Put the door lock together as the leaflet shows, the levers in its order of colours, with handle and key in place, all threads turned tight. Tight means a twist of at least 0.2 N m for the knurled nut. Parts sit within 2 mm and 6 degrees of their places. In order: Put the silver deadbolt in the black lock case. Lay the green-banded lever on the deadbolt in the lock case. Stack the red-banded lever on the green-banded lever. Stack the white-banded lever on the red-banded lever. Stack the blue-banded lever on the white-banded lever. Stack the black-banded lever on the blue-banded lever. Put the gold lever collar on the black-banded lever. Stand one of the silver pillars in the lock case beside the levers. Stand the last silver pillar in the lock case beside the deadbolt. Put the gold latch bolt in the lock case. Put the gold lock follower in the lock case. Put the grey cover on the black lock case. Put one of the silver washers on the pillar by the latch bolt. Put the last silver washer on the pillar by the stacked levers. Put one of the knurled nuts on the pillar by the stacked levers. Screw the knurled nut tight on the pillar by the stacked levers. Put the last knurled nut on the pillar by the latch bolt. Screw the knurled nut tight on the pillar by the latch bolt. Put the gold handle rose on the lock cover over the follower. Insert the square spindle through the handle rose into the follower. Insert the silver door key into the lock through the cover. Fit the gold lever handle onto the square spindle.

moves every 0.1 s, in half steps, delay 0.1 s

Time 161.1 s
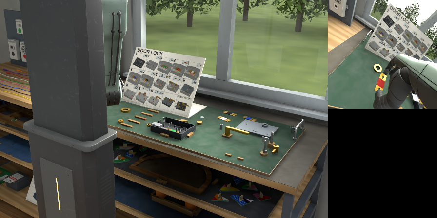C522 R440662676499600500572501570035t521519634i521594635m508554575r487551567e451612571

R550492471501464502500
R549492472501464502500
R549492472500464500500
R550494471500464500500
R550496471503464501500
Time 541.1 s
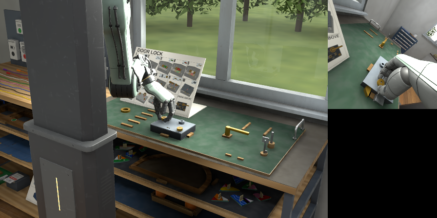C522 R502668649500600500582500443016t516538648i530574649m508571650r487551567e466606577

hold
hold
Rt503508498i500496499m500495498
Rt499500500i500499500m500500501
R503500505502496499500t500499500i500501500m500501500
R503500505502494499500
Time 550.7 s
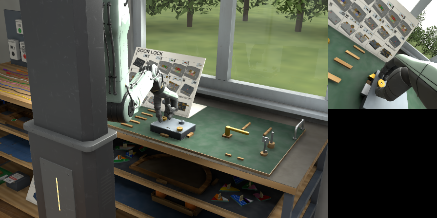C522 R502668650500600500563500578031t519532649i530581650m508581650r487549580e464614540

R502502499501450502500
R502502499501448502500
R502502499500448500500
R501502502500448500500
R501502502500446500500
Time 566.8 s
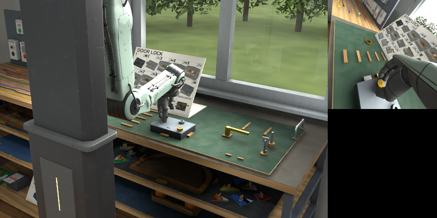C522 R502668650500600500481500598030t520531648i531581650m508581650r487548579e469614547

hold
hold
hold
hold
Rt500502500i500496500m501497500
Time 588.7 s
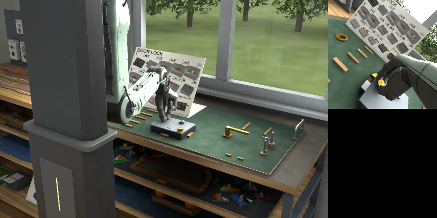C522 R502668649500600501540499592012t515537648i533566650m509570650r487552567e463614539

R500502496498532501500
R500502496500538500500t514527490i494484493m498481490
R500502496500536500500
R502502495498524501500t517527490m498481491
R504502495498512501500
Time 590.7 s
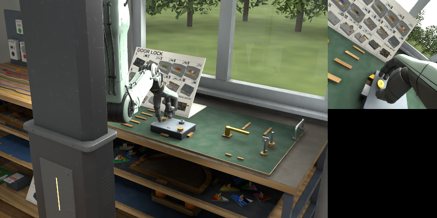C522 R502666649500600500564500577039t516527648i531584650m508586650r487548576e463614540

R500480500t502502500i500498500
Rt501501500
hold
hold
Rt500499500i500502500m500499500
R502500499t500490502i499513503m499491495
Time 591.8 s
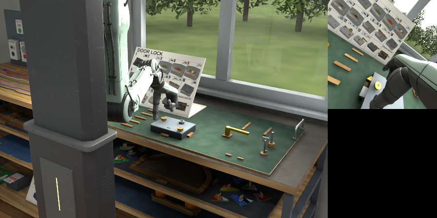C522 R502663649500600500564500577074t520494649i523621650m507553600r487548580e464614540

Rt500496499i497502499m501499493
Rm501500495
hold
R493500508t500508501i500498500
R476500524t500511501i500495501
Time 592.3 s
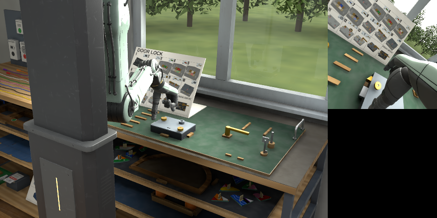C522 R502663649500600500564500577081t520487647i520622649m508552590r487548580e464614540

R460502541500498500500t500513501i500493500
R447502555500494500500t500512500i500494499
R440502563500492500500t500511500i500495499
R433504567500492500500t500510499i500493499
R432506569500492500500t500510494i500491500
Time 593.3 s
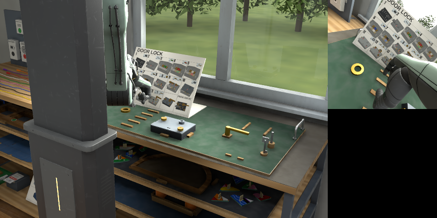C522 R472666680500600500553500585033t522521632i520594640m508552590r487548580e462610566

R448520552501490502500i500499498
R458524545501490502500i501498495
R468528535500492500500t501500500
R480530522t500499500
R488524511503498501500
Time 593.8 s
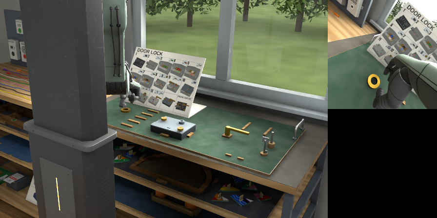C522 R459672694500600499544500590030t522522629i522591631m508552590r487548580e458605580

R495512503503498501500t499500500
R500502500
hold
hold
hold
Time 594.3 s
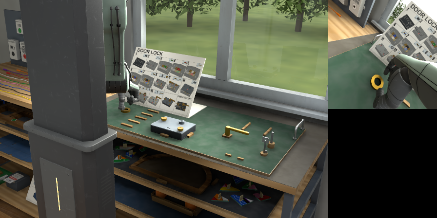C522 R457676696500600500543500590030t521522629i522591631m508552590r487548580e458604582

hold
R500498500
hold
hold
R493510504t500499502i500501502
R487520509t499497504i499502504
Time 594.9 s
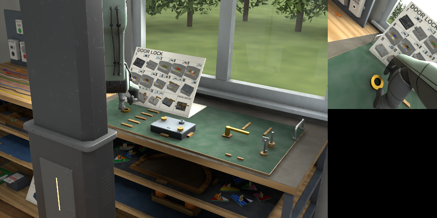C522 R457676696500600501543499590030t521522629i522591631m508552590r487548580e458604582

R490524507i499502504
R496524502
R499516498t500500501
hold
hold
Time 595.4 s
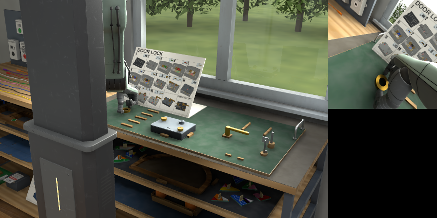C522 R455680697500600501543499590034t520520633i521592635m508552590r487548580e457603585

hold
R499508498t501502497i500498498
R499512498t502505496i501495496
R499512498t502505496
R499510498i501495498
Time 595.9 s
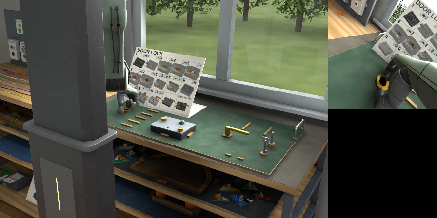C522 R455681697500600501543499590029t521523630i522590631m508552590r487548580e457603585

hold
Rt500501500i500495500
Rt500502500i500500501
Rt500500501i500498500m500500499
Rt500503501i501496499m500500496r500500497
R501506497t500505500i501493498r500500496
R501504497m500500496
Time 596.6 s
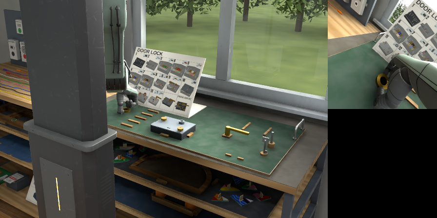C522 R455682697500600501543499590025t522525629i522586630m508552589r487548579e457602585

R501500497t501507497i501492498m500500496r500500497
R502494499t501507497m500500496r500500497
R500488500t501508497m500500496r500500497
R500480500m500500496r500500497
R500478500t501507498i501492498m500500496r500501497
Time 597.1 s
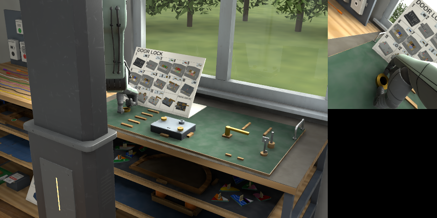C522 R455681697500600500543500590024t522526629i522585630m508553582r487548573e457603585

R500478500
R500486500m500501497r500501497
R500494500
hold
Rm500501499r500502499
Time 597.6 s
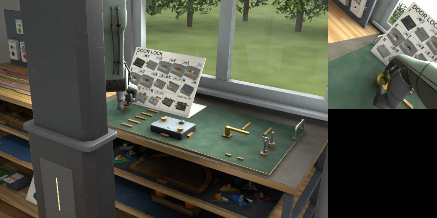C522 R455676697500600501543499590024t522526629i522585630m508553577r487550569e457603583

R501496497
R509476491
R522456482
R541450467
R561456452
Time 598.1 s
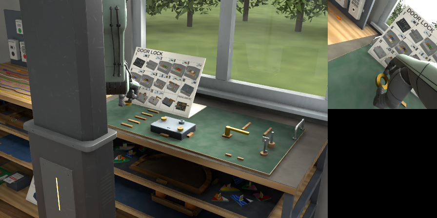C522 R457671695500600501543499590025t522526629i522585630m508554576r487552568e458605580

R571464442
R576472438
R579482436
R581486435
R581490435
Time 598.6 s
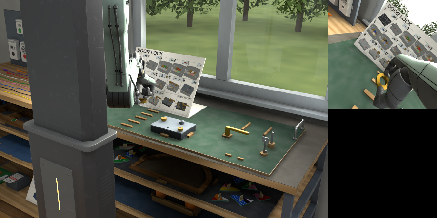C522 R479662678500600501543499590025t523526629i522585630m508554576r487552568e464611564

R581494435
R581498435
R581502435
R578506434
R577508435
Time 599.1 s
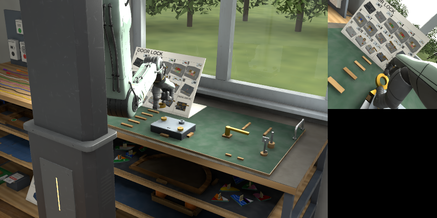C522 R501661659500600501543499590025t523526629i522585630m508554576r487552568e466613549

R573512441
R565516448
R554520456
R542524464
R530524475
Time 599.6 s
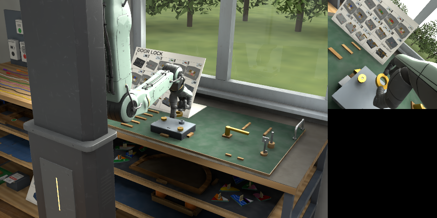C522 R519666645500600501543499590025t523526629i522585630m508554576r487552568e465614542

R519522485501500497500
R508514494
hold
R500500500
hold
hold
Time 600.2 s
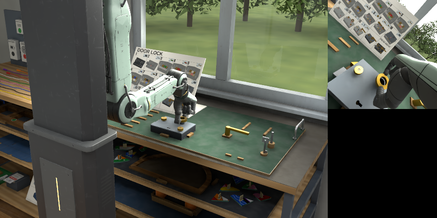C522 R522670642501600501543499590025t523526629i522585630m508554576r487552568e465614541

R500500500
hold
R500502500
R500506500
R500506500
R500504500
R500502500
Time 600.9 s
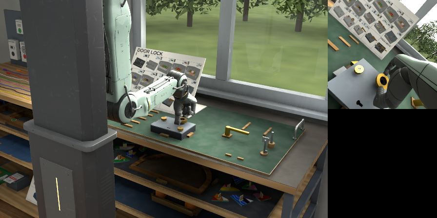C522 R522671642501600501543499590025t523526629i522585630m508554576r487552568e465614541

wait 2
R500500500
R500502500
R500504500
R500508500
R500508500
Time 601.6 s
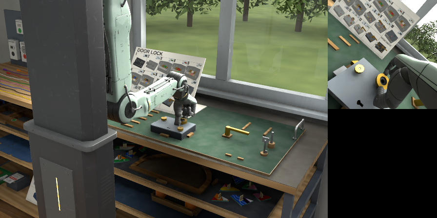C522 R523672642501600501543499590025t523526629i522585630m508554576r487552568e465614541

R500508500
hold
hold
hold
hold
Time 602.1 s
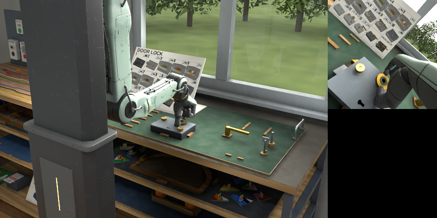C522 R523673642501600501543499590025t523526629i522585630m508554576r487552568e465614541

R500498500t500504499i501496499
R500496500t500500501i500499500
R500488500t500499500i500501500
R499480498
R499474498t500499499i500501499
R500474500t500498500i500501500m500500501r500500501
R500484500t499495503i499505502m500499506r500498505
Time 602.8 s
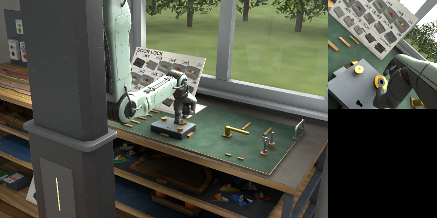C522 R522669642501600501543498590026t522525629i522586630m508554576r487552568e465614541

R500494500t499496503i499505503m500500507r500499506
Rm500500507r500499506
Rm500500507r500499506
R500498500m500499506r500498505
R500490500m500499505r500499504
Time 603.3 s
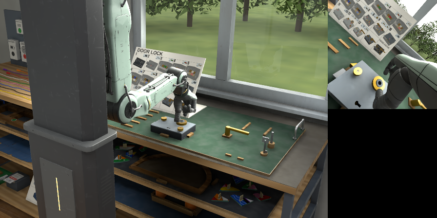C522 R522667642501600501543499590033t522520632i521591633m508554585r487550576e465614541

R500484500
R500488500r500500501
hold
hold
hold
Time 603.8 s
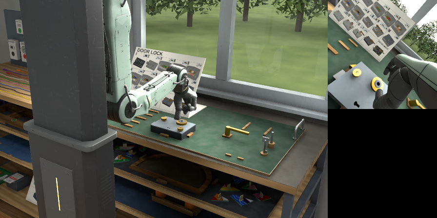C522 R522665642501600501543499590033t522520632i521591633m508553590r487549580e465614541

Rt500500501i500502502
Rt500494508i498509510
Rt503483515i498521516
Rt500473514i499527512
Rt498475508i500521505
Rt499484501
Rt498494499i500504499
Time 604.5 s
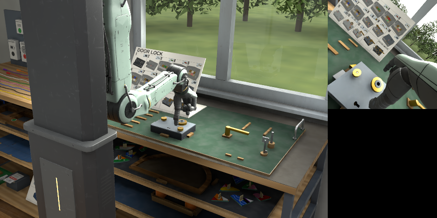C522 R522665642501600501543499590074t522494649i519621649m508553590r487549580e465614541

Rt498497499
hold
hold
R519484493t500507501i500499500
R539468484500502500500t500511501i500495500
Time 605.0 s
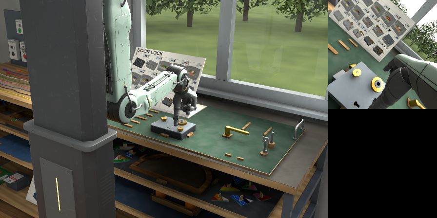C522 R522665642501600501543499590080t519487647i519620650m508553590r487549580e465614541

R558468477500504500500t500513501i500493500
R572476469t500512500i500494499
R583482464498504501500t500511500
R589486463498504501500t500511500i500496499
R591488462500504500500t500511500i500494499
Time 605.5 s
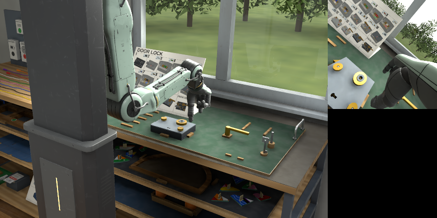C522 R539658635500600501546499589058t520504649i520609650m508553590r487549580e470614544

R591490462500506500500t500511500i500491500
R590492460t500510500i500490500
R590494460497504499500t500510500i500489500
R591496462499504498500t500509500i500489500
R591496462499504498500t500509500i500489500
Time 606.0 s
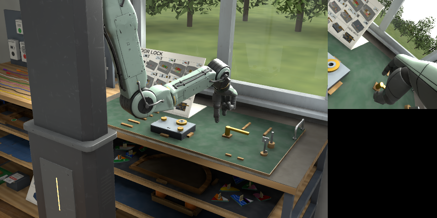C522 R564655624500600501549499587035t520520649i520597650m508553590r487549580e482612549

R592498461499506498500t500509500i500489500
R591498462t500509500i501488500
R590500460499504498500t500509500i501488500
R589502463499504498500t500501499i500497499
R583502465499504498500t501506498i501493498m500500498r500500498
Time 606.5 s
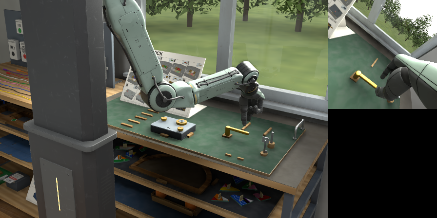C522 R589655613500600501552499585013t520534649i521579650m508553590r487549580e498607552

R575502467t500501500i500498500m500499500r499500500
R564504471499502498500r500500501
R555504476499504498500t500500501i500500501m500500501r500500501
R543506482t500501500i500498500
R533506485t500507498i501493498m500500497r500500497
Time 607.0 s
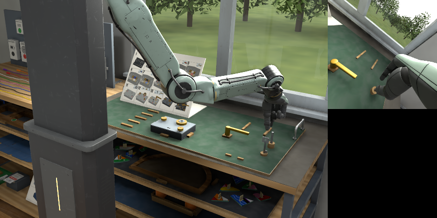C522 R608656605500600501554499584008t520536648i521575650m508552589r486549580e514599552

R518504491t499500500i500501500m500500501r500499500
Rt500503499i500497499m500500499r500500499
Rt501506499i501495499m500500497r500501498
Rt501510497i501490497r500500496
Rm500500496r500500496
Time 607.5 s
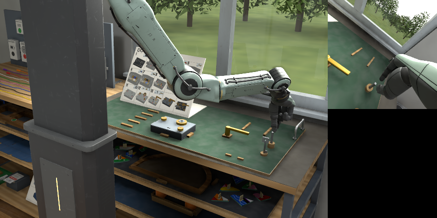C522 R614657602500600501555499583001t520541647i522570649m508552588r487549578e518597552

Rt499493502i499508502m500500503r500499503
Rt499488503i498512503m500500503
hold
Rt500495501i499505501m500500502
hold
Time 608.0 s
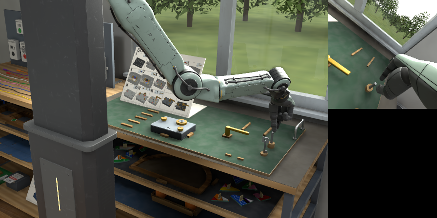C522 R614657602501600500555499583007t519537648i521575650m508552588r487548579e518597552

hold
hold
R491506505
R484516508
R488524506
R496528502
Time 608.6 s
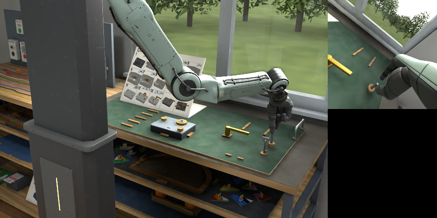C522 R612659603501600500555499583010t520536649i521576650m508552589r487548579e516598552

R500528500
R502520499
R500510500
hold
hold
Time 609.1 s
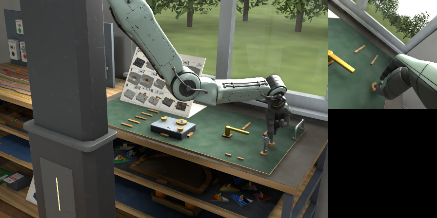C522 R612665603501600500555499583010t520536649i521576650m508552589r487548579e517598552

hold
Rt500502500i500498500
Rt500505500i501495500
Rt500505500i501495500
Rt500505500i501494500
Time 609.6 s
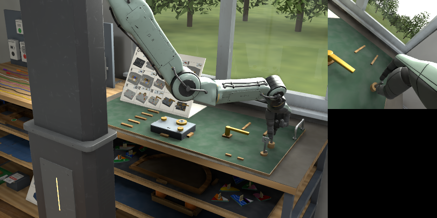C522 R612665603501600500555499583007t520537649i521575650m508552589r487548579e516598552

Rt500504500i501495500
Rt500504500i501495500
Rt499504500i500495500
Rt500502500
Rt501506498i501493498m500500499r500501499
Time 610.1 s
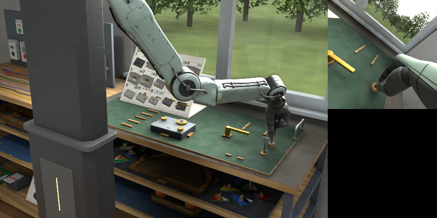C522 R612665603501600501555499583000t519543649i522568651m508552589r487548579e516598552

Rt502514495i502487494m500500496r500500497
R500500500t502519493i503482492r500500496
R500494500m500500496
R500486500t502518494i503482493m500500496r500500497
R499480498m500500496r500500497
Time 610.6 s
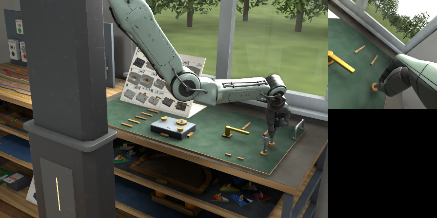C522 R612664603501600500555499583000t519545648i522566650m508552585r487548575e516598552

R500478500m500500496r500500497
R500474500m500500496r500501497
R500472500t503518494m500500496r500501497
R500482500
Rm500501497r500501497
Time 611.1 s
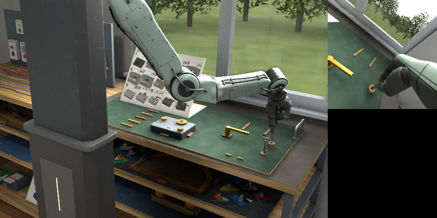C522 R612658603501600500555499583000t519545648i522566650m508553579r487549571e516598552

hold
hold
R481484507i503481493m500501499r500502499
R461468516
R441468524500502500500
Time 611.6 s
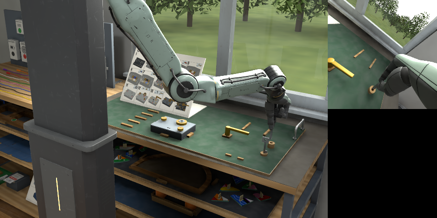C522 R609655605501600501555499583000t519545648i522566650m508554576r487551568e514599552

R426476532500504500500
R417482536
R412486539501502502500
R409490538501504502500
R409492538502504499500
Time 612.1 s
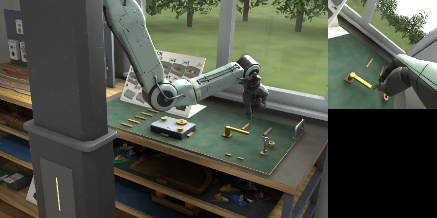C522 R587649614501600501558499582000t519545648i522566650m508554576r487552568e498607552

R408494539502502499500
R408496539501502502500
R409498538501502502500
R410500540502504499500
R409502541
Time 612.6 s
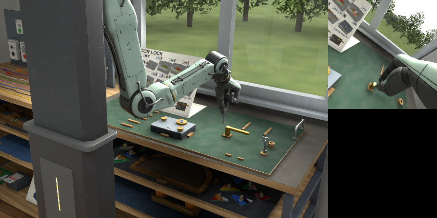C522 R565648624502600502560498580000t519545648i522566650m508554576r487552568e480612549

R408502539501502502500
R409504537501502502500
R411506537502504499500
R419508535
R428508531501502502500
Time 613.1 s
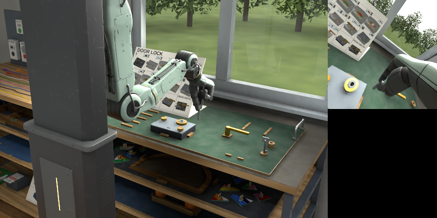C522 R537649635503600503563496578000t519545648i522566650m508554576r487552568e468614543

R439510525
R450512521
R462514518502500499500t504518493
R472516512
R485510506501500502500
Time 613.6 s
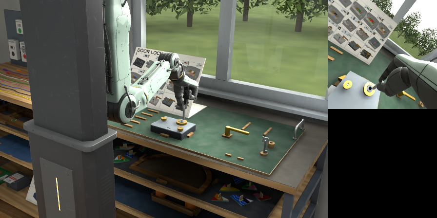C522 R523652642504600503564495577000t519545648i522566650m508554576r487552568e464614540

hold
hold
hold
R500500500504500498500
R497502499504500495500
